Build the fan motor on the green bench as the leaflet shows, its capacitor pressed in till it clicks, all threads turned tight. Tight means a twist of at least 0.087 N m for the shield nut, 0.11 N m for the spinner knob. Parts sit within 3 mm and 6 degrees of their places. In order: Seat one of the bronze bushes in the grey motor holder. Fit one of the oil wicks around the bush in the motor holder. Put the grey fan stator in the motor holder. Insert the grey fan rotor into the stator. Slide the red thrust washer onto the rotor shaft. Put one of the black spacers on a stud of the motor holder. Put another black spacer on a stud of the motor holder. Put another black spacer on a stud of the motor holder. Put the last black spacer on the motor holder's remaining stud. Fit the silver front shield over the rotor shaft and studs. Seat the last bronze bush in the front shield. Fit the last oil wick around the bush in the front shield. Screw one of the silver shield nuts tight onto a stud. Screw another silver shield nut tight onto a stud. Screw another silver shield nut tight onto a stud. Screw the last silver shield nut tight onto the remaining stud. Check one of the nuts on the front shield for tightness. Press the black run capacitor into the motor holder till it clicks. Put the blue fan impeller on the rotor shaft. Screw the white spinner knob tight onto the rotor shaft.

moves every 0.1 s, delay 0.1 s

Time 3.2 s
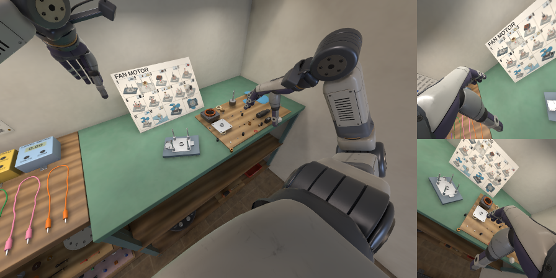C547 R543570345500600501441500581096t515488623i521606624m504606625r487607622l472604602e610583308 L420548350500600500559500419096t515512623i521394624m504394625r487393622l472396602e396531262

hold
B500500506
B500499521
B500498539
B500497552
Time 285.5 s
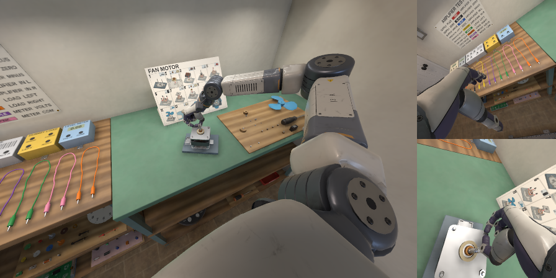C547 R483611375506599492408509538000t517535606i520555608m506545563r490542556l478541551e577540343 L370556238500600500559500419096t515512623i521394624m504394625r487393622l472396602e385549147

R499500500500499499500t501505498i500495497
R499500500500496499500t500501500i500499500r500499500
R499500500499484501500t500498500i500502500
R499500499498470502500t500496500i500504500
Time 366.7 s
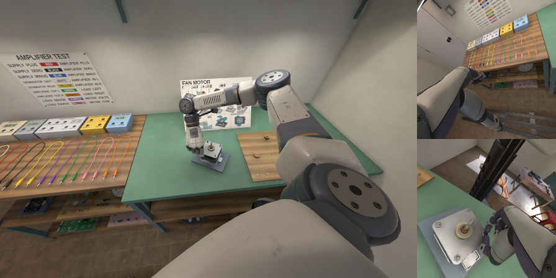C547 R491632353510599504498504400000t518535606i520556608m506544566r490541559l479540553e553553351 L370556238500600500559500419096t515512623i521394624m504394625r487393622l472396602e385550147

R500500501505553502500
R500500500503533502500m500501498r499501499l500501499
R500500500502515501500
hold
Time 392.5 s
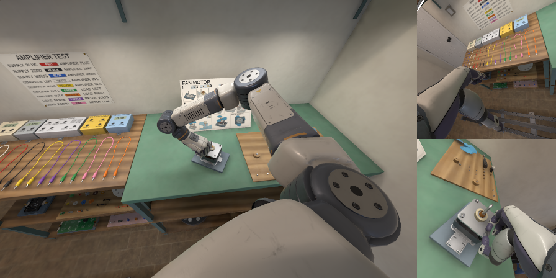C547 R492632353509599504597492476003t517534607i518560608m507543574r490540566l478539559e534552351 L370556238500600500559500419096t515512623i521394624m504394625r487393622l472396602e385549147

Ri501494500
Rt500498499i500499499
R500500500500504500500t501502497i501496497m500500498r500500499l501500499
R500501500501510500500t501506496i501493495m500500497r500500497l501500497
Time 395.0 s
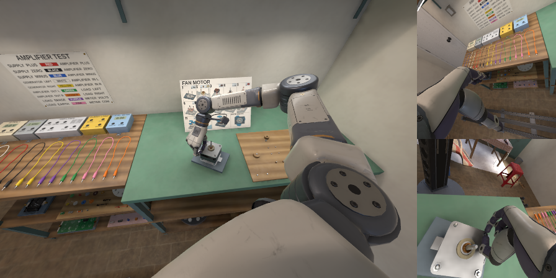C547 R491632353509599504450508414002t518533606i520557608m507544563r490542556l478542551e566554348 L370556238500600500559500419096t515512623i521394624m504394625r487393622l472396602e385550147

R500498498494435498500t500501499m500499507r500499504e446501508
R501499499494434497500m500498507l501498506
R502500499494434497500t500501500m500500506r500499506l500499503e453495502
R501501499494434497500m499501505
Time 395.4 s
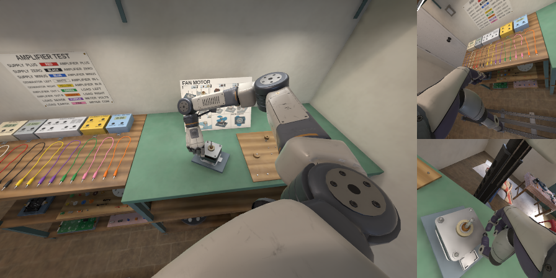C547 R492632353509600504529501404004t518533606i519561608m507543568r490541560l478541554e547555351 L370556238500600500559500419096t515512623i521394624m504394625r487393622l472396602e385549147

R501501501494433497500r500499505l500500502
R501501501494437497500m500500503r500500502e477494500
R501501501496458498500r500500502
R501500500m500500501l500500502
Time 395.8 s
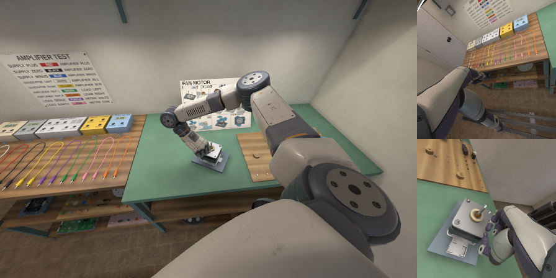C547 R492632353509600503591493459004t518533606i519561608m506544573r490540565l478540557e535554352 L370556238500600500559500419096t515512623i521394624m504394625r487393622l472396602e385550146

hold
hold
Rl501499501
Rt500505500i500495500
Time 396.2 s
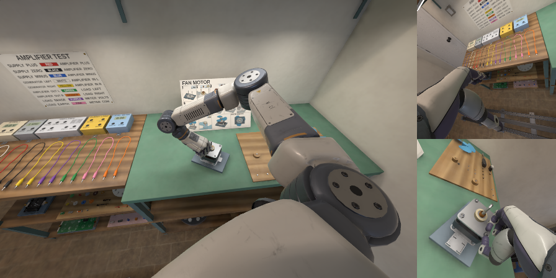C547 R492632353509600503596492474004t518533606i519561608m506543574r490540566l478540559e534552351 L370556238500600500559500419096t515512623i521394624m504394625r487393622l472396602e385549147

hold
Ri500495500
Rt500497500i501495500
R501500500501503500500t500500498i500497498r500500499
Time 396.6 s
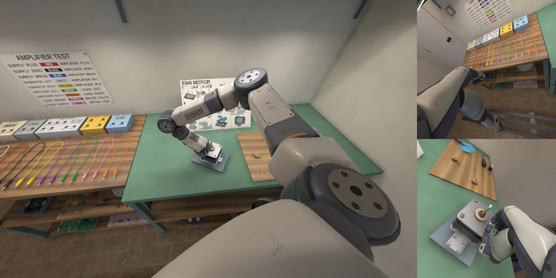C547 R492632353510599503596492474000t518536607i518557608m506543574r490540566l479539560e534552351 L370556238500600500559500419096t515512623i521394624m504394625r487393622l472396602e385549147

R500501500501509500500t500502497i500496497m500500497r500500498l500500498
R499501500502520501500t500506497i500496497r500500497l500500497
R499501500503534501500i501496498m500500497r500500497e507504501
R499500500505548502500i501495498m500500497r500500497l501500497
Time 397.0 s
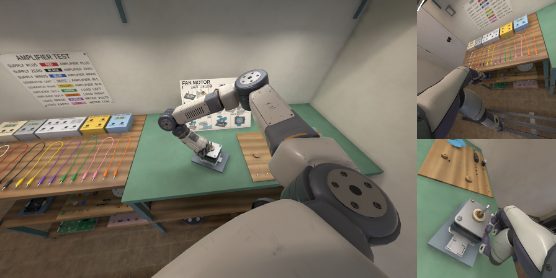C547 R492632353509599503591493459000t518535606i519556608m506543572r491540564l479539558e535553352 L370556238500600500559500419096t515512623i521394624m504394625r487393622l472396602e385549147

R498500500506558502500t501506498i501494498m500500497r500500497
R498501501506562502500i501493497m500500497l501501498e534504500
R499501501506564502500t501507497i501493496m500500497r500501497l500501498
R499501502506564502500e548499496
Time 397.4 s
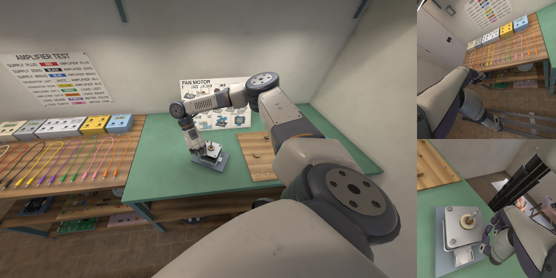C547 R491632353510599504539500408000t518535606i519556608m506544568r491540561l479540555e543555352 L370556238500600500559500419096t515512623i521394624m504394625r487393622l472396602e385550147

R499501502506565503500t501509496i502492495m500500497r499501498l500501498
R500501502506562503500e553495491
R500501501506558502500m500500497r499501498l500501498
R500501501504544502500
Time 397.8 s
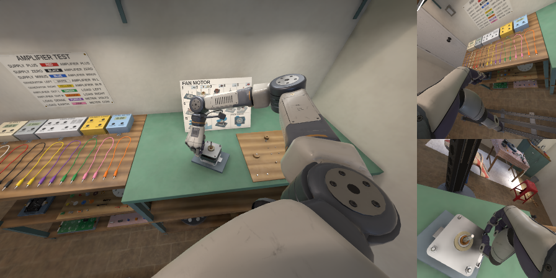C547 R491632354510599504458507409000t518535606i520556608m506544565r490541558l479541553e561554350 L370556238500600500559500419096t515512623i521394624m504394625r487393622l472396602e385549147

R500501500502524501500
Rm500501499r500501499l500501499
hold
hold
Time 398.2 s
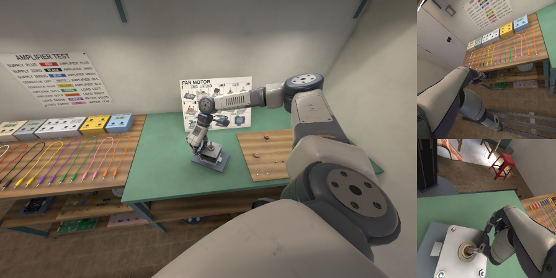C547 R491632354510599503433509426000t518535606i520556608m506544563r490542557l478542551e571553347 L370555238500600500559500419096t515512623i521394624m504394625r487393622l472396602e385549147

Rt500505498i500496498
R500500499500496500500t500501500i500499500m500499500r500499500l500499500
R500500499499481500500t500498500i500502500
R500500498497463499500t500497500i500503500e470501509
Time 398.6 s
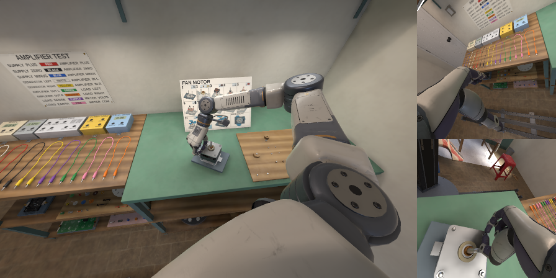C547 R491631354510599503435509424000t518535607i519556608m506544563r490542557l478542551e571553347 L370555238500600500559500419096t515512623i521394624m504394625r487393622l472396602e385549147

R500500498495447498500
R500499498494438498500t500499500i499504500m500500504r500500503l501500501e446500511
R500499499493433498500m500500506r500499504l501498505
R501499499494432497500t500501500m500500506e446499505
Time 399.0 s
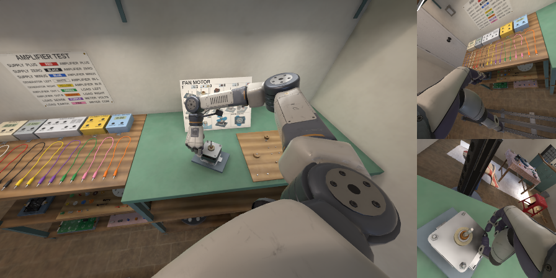C547 R491632353509600504497504400004t518533606i519560608m506543565r490541558l478541552e557555350 L370556238500600500559500419096t515512623i521394624m504394625r487393622l472396602e385550147

R502500499494433497500m500500506r500499506l500499503
R502501500494433497500m500500505l500500502e460496500
R502501501494433497500m500500504r500500504
R501501501495436497500l500500502e476490499
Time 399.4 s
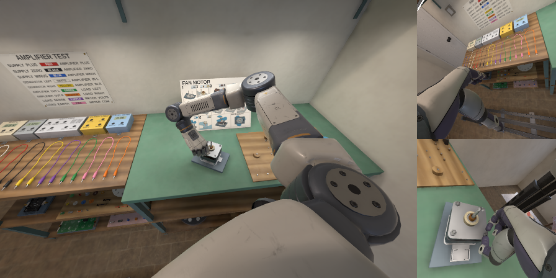C547 R492632353509600503575495434004t518533606i519561608m506543572r490540564l478539556e540554352 L370556238500600500559500419096t515512623i521394624m504394625r487393622l472396602e385549147

R501500500497457498500r500500502
Rm500500501l500500502
R501500500500496499500
Rl501500501
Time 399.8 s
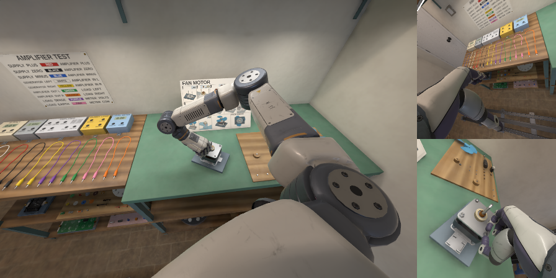C547 R492632353509600504597492477004t518533606i519561608m506543574r490540566l478539558e534552352 L370556238500600500559500419096t515512623i521394624m504394625r487393622l472396602e385550147

Rl501500501
Rt500504500i500495500
R500500500
Ri500495500
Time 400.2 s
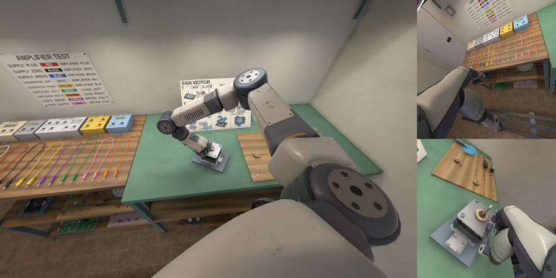C547 R492632353510599504597491477001t518535606i519559608m506543574r490540566l479539560e534552351 L370556238500600500559500419096t515512623i521394624m504394625r487393622l472396602e385549147

R500501501500501500500t500498500i501495500
R500501500500504500500t500500499i500498499r500501499
R500501500501509501500t500502498i500496498m500500498r500501498l500500498
R499501500502520501500t500504498i500497497m500500497r500500497
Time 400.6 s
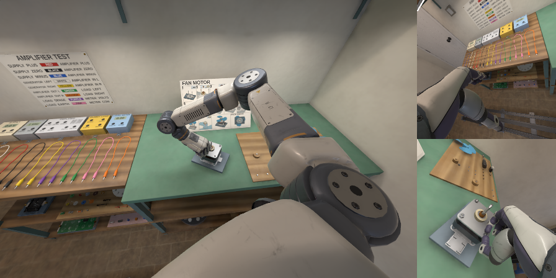C547 R492632353510599504596491474000t518535606i519556608m506543574r490540566l479539560e534552352 L370556238500600500559500419096t515512623i521394624m504394625r487393622l472396602e385549147

R499500500503535501500t501506497i501495497m500500497r500500497l500500497e508505501
R499500500504548502500i501494497m500500497r500500497
R498500501506558502500t501506497m500500497r500500497l501500498e524504501
R499500501506563502500t500507497i501493496m500500497r500500497l501501498
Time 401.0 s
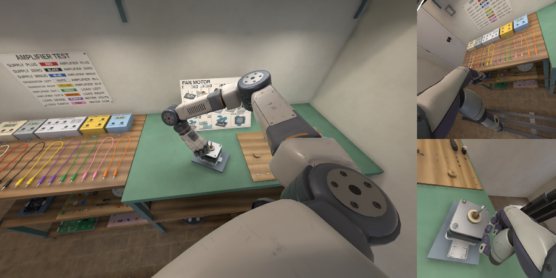C547 R492632353510599504574495432000t518536606i519556608m506543570r490540562l479539557e537554352 L370556238500600500559500419096t515512623i521394624m504394625r487393622l472396602e385549147

R499501501506565502500i502492496m500500497r500500497l501501498
R499501501506566503500t501508496i502491495m500500497l500500498e549501497
R499501501507565503500m500500497r500501497l500500498
R500501502506563502500
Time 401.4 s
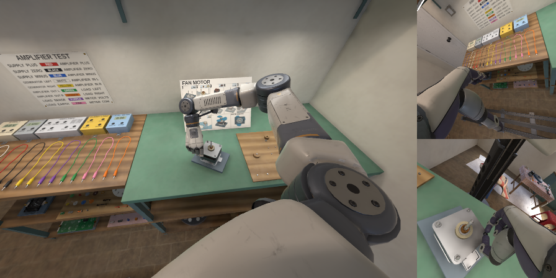C547 R491632353510599504498504400000t518535606i519556608m506543567r490540559l479540554e551555351 L370556238500600500559500419096t515512623i521394624m504394625r487393622l472396602e385549147

R500500502505558502500m500501497l500501498e551495488
R500500501504544502500
R500500500503524502500r499501499
R500500499501508501500
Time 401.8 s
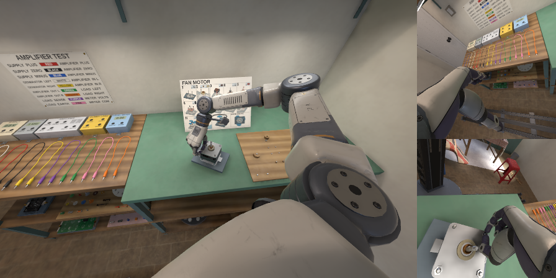C547 R491632354510599503435509424000t518535606i519556608m507544563r490541557l479541552e569553348 L370555238500600500559500419096t515512623i521394624m504394625r487393622l472396602e385549147

Rm500501499l500501499
Rr500501499
Rt501507497i501494496
Rt500502499i500498499m500499500
R500500499500496500500t500499500i500501500m500499501r500499501l500499501
